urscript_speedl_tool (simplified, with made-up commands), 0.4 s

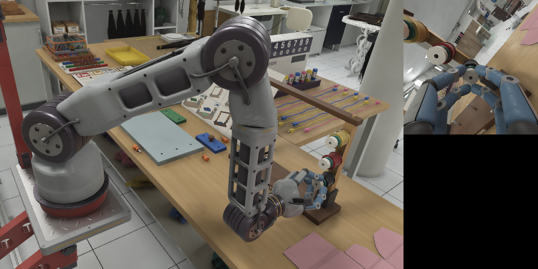R 345 532 682, 82 1 58, 35 79 -50, 13, tips 20 -14 145, 18 15 146, -18 6 143, -18 -7 142. Base. Camera 648, 4 51 86, 100 -8 0

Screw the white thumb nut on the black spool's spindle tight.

speedl(in_tool([0.000, 0.000, 0.000, 0.00, 0.00, 0.00]), a=5)
rq_move(194)
set_thumb([-0.003, -0.031, 0.003])
set_index([0.000, 0.030, 0.002])
set_middle([0.000, 0.036, 0.007])
set_ring([0.000, -0.035, 0.008])
set_base([0.000, 0.000, 0.002])
